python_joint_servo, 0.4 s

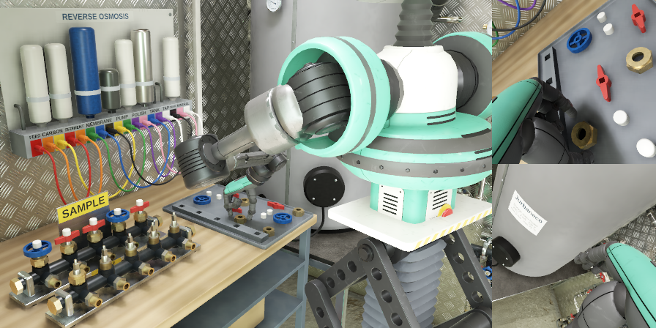R joints 66 118 -15 137 106 -94 58, 264 -355 486, -1 0 -100, 88 -48 -1, 96, tips 15 -12 123, 21 106 124, 4 106 125, -13 107 122, -28 104 102. L joints 58 24 -88 91 21 -86 101, 486 54 30, -1 1 -100, -90 -44 0, 29, tips 15 -16 124, 15 -77 126, 6 -43 74, -10 -40 66, -22 -39 60. Torso joints 335. Base. Camera -505 753 597, 77 -56 -32, -58 -81 1
right.servo_j([1.151, 2.062, -0.265, 2.391, 1.849, -1.636, 1.013])
right.gripper.move(0.096)
right.move_thumb(0.015, -0.012, 0.123)
right.move_index(0.021, 0.106, 0.124)
right.move_middle(0.004, 0.106, 0.125)
right.move_ring(-0.013, 0.107, 0.122)
right.move_little(-0.028, 0.104, 0.102)
left.servo_j([1.018, 0.412, -1.540, 1.591, 0.373, -1.495, 1.766])
left.gripper.move(0.029)
left.move_thumb(0.015, -0.016, 0.124)
left.move_index(0.015, -0.077, 0.126)
left.move_middle(0.006, -0.043, 0.074)
left.move_ring(-0.010, -0.040, 0.066)
left.move_little(-0.022, -0.039, 0.060)
torso.move(0.335)
base.move(0.000, 0.000, 0.000)

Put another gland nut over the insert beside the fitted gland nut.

right.servo_j([1.148, 2.061, -0.264, 2.390, 1.848, -1.636, 1.013])
left.servo_j([0.999, 0.399, -1.547, 1.554, 0.354, -1.468, 1.771])
left.gripper.move(0.030)
left.move_thumb(0.016, -0.016, 0.124)
left.move_ring(-0.010, -0.040, 0.065)
left.move_little(-0.021, -0.039, 0.060)
